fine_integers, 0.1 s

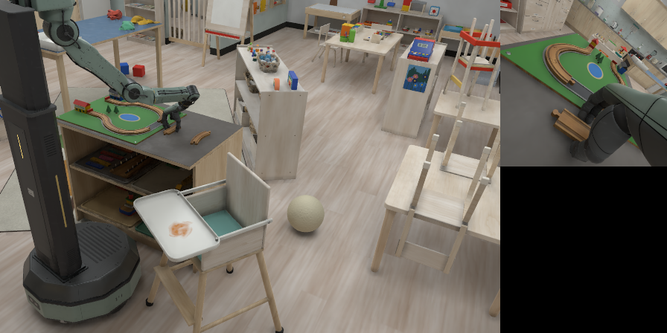R 624 -51 19, 0 0 -100, -13 99 0, 46, tips 19 23 149, 31 88 150, 8 88 150, -13 48 79. Base. Camera -897 -1673 1095, 70 49 -51, 60 -79 7
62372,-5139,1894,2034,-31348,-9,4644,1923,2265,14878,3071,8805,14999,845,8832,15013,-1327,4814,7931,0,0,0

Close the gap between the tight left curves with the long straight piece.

62329,-5147,1716,2025,-31350,-2,3430,1917,2997,14870,3071,8305,14999,845,8232,15013,-1331,4881,7895,-1,0,-3
